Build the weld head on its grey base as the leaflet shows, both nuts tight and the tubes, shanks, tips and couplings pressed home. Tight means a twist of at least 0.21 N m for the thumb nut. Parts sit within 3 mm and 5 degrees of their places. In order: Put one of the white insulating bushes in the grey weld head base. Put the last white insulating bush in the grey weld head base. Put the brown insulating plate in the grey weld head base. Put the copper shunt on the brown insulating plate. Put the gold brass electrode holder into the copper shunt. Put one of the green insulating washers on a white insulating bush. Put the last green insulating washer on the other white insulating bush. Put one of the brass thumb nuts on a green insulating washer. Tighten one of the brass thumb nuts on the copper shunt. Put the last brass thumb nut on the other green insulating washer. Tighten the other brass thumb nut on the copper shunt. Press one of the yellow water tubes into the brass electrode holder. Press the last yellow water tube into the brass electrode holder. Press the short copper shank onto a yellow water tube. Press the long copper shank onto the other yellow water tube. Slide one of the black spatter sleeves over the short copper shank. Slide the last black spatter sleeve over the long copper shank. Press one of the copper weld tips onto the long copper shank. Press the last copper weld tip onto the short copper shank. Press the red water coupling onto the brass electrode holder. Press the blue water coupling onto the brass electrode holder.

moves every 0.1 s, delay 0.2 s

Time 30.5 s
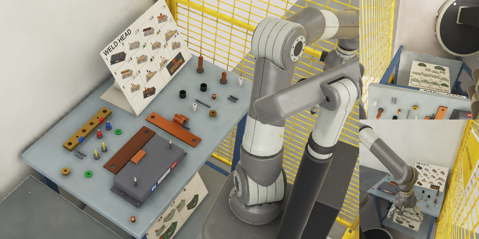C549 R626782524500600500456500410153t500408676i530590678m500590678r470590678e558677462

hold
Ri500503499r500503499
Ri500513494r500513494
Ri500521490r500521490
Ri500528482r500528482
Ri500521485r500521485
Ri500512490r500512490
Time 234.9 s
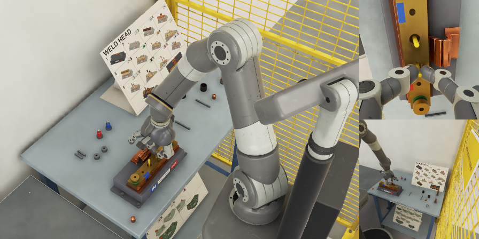C549 R483832502491599507427488567000t500488675i530595676m500510678r470596676e534681465

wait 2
Rt500511495m500480490
R500500500t500502499m500496499
Rt500499500m500501500
R500499500t500498500m500503500
R500498500t500497500m500503500
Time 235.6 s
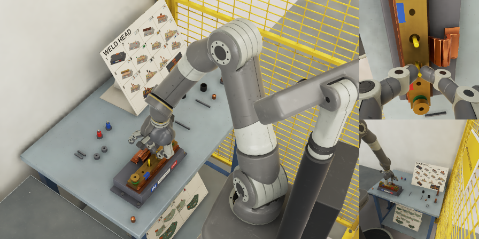C549 R482832502491599507427488567001t500487675i530595676m500511678r470594676e534681465

R500497500t500494500i500506497m500507500r500506497
R500492500t500484500i500517491m500514500r500516492
R501486501t500487500i500517491r500517491
R505481508500501500500i500516490r500516490
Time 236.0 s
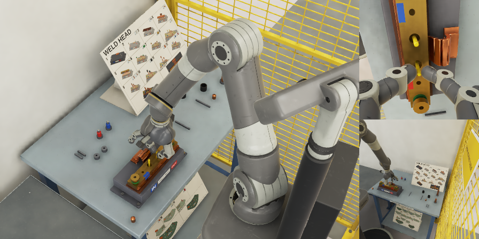C549 R482831502491599507427489567010t500482676i530597675m500516678r470597675e535681463

R510479518500502500500i500514490r500514489
R517483531500503500500i500512491r500513490
R523489542499504500500i500509492r500510492
R526494546499505499500
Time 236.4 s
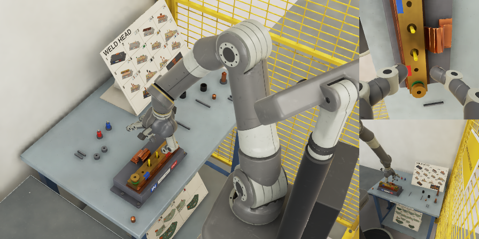C549 R487822510491599508429488569033t500471676i530620661m500527678r470619661e540678460

R527496547500505499500i500503497
R527496547500505499500i500503497
R527497547500505500500i500503497
R527499548500504500500i500503497e510510524
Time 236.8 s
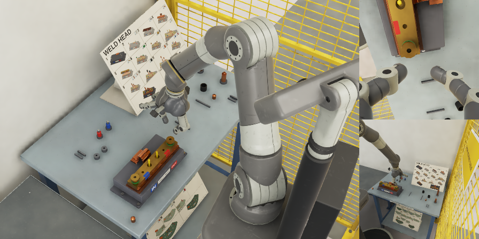C549 R497819528492599507433489574033t500471676i530620661m500527678r470624657e544681468

R527500547500504499500i500503497e510511525
R526500547501505499500i500503497
R526501546501505500500i500503497
R527502546500505500500i500503497
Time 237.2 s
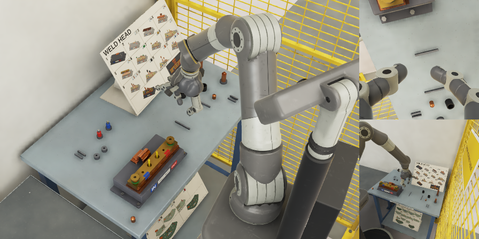C549 R510819549493600507438490578033t500471676i530618663m500527678r470624657e548686479

R527503547500505499500
R526504547501504499500i500505496
R525505547501504500500i500506495
R526506547501505500500
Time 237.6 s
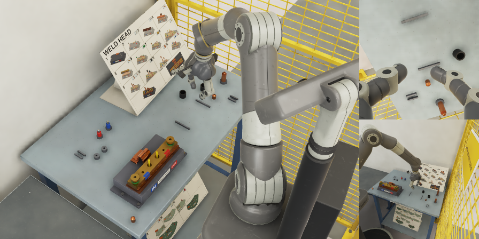C549 R522820570495600507444491583033t500471676i530615665m500527678r470624657e551694491

R527508547500505500500i500505496
R526509546500505499500i500505496
R526511546501504499500i500505496e509534528
R525514545501504500500i500503497
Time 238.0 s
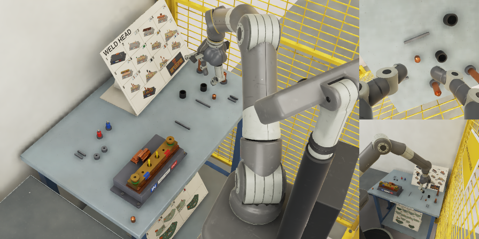C549 R534823591495600506450492587033t500471676i530620661m500527678r470624657e554707504

R525516543501505500500
R520519536501504500500
R514521527
R508519516502501500500
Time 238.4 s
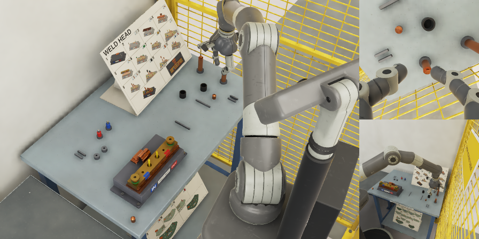C549 R545830611496600506457493590033t500471676i530624658m500527678r470624657e557726516

R504515507
R501508502
hold
hold
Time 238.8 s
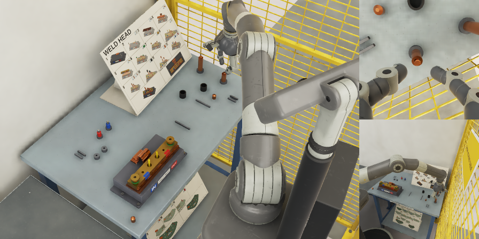C549 R549837617496600507458492590033t500471676i530624657m500527678r470624657e558733520

hold
hold
R499504499
R499508498
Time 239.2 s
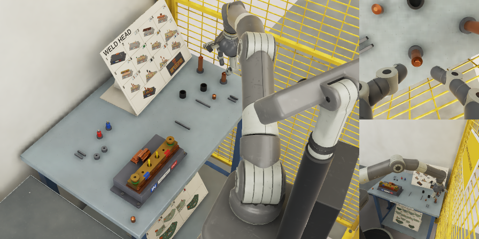C549 R549838617496600508458491590033t500471676i530624657m500527678r470624657e558733520

R500513499
R500516500
R500519500
R500518500
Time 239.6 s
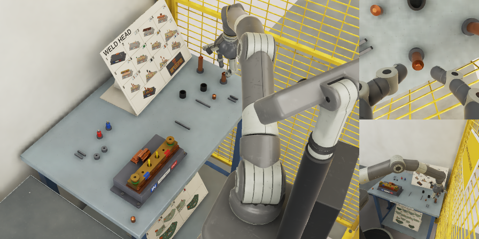C549 R549842617496600508458491590033t500471676i530624657m500527678r470624657e558735521

R500512500
R500506500
hold
hold
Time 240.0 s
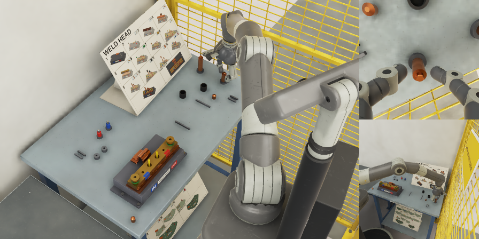C549 R549849617496600508458491590033t500471676i530624657m500527678r470624657e558739522

hold
Rt500504500m500494499
hold
Rt500504500m500494500
Rt500504500m500496500
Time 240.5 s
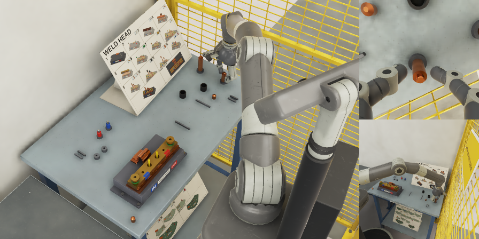C549 R548849617496600508458491590030t500472676i530624657m500525678r470624657e558739522

Rt500504500m500496500
Rt500504500m500495500
Rt500504500m500495500
Rt500504500m500495500
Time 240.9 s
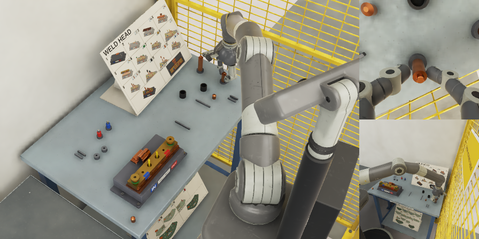C549 R548849617496600508458491590020t500476675i530624657m500519678r470624657e558739522

Rt500503499m500494498
Rt500511496i500495504m500481492r500495505
Rt500519492i500493506m500469484r500493506
Rt500522490i500492506m500466482r500493506
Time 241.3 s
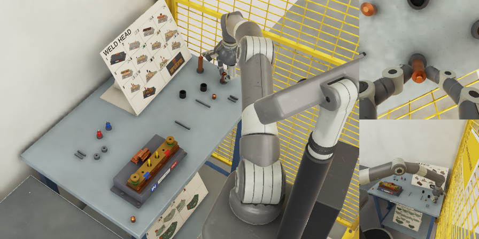C549 R548849617496600508458491590015t500479676i530624657m500517678r470624657e558739522

R500496499t500523490i500492506r500492506
R500488499i500492506m500467482r500492506
R500478497i500492505r500492506
R499470493499501499500i500492505r500492505
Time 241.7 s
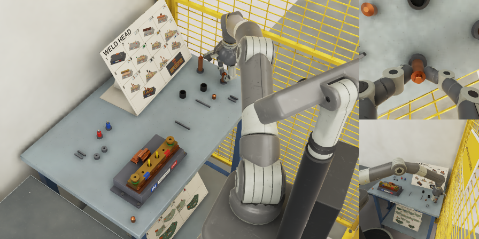C549 R548847617496600508458491590012t500480675i530614665m500515677r470615665e558737521

R497465483i500492505r500492505
R495463471500501500500i500492505r500493504
R493465461500502500500i500492505r500492504
R491470456499503500500i500491504
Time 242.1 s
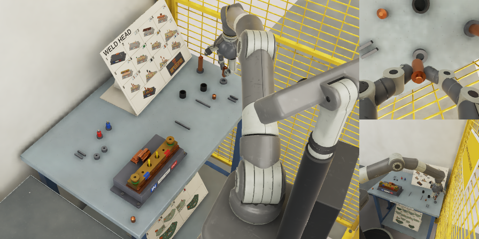C549 R548835611497600508459492591012t500480675i530606670m500515677r470606671e558721514

R489476454499503500500r500494503e500457467
R487479453499503500500i500495502r500494503
R486481451499503500500
R484484451499502500500
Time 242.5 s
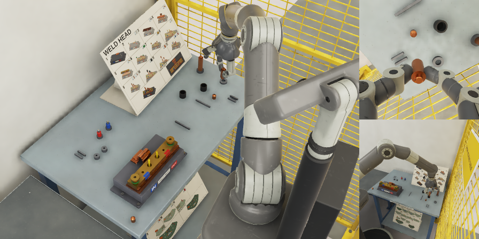C549 R543822592497600509463491592012t500480675i530596675m500515677r470599674e557701499

R482487452499502500500
R480488452499503500500
R478490452498503500500
R476492452498503500500
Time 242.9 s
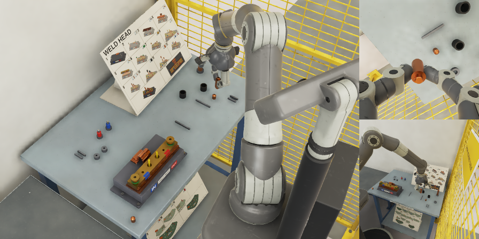C549 R536815570497600509467490594012t500480675i530595676m500515677r470595676e553688483

R475493454499503500500
R473494454499503500500
R471496455499503500500
R470498456499503500500
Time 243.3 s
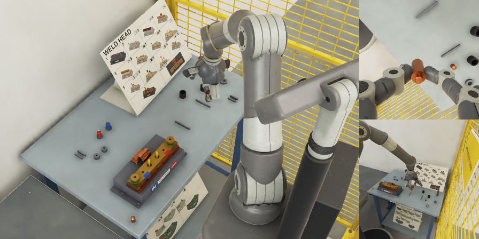C549 R525812549498600509471491595012t500480675i530595676m500515677r470595676e549680468

R469499458499503500500
R467499458499503500500
R465501459499502500500
R464502461500502500500
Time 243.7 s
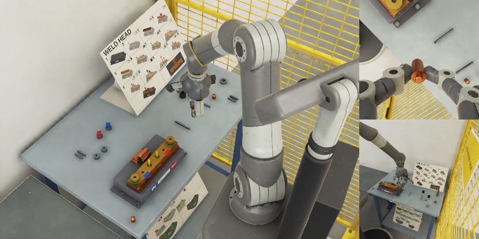C549 R511811529498600509476491597012t500480675i530595676m500515677r470595676e546676456

R463504463500503500500
R462506463499503501500
R465508467499502501500
R470510473499502500500e490503506
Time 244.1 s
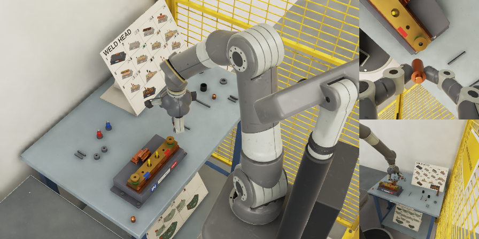C549 R492813510499600509481491598012t500480675i530595676m500515677r470595676e542675452

R478512482
R490514492
R498511498500500501500
R500505500
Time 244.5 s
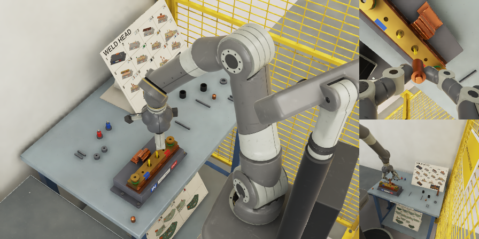C549 R483818502499600508483492598012t500480675i530595676m500515677r470595676e537677455

hold
R500499500
hold
R500500501499500500500
